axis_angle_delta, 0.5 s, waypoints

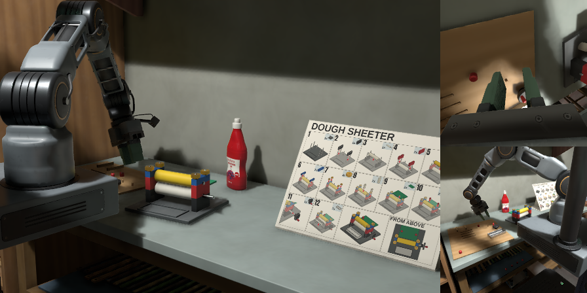R 504 226 70, -2 -38 -92, -4 -92 38, 30. Base. Camera -605 -1067 483, 74 64 -22, 66 -75 0

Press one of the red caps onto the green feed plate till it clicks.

position: 0.3 5.4 -1.3; rotation: 0.99 -0.07 -0.09 22.4
base: 0.0 0.0 0.0
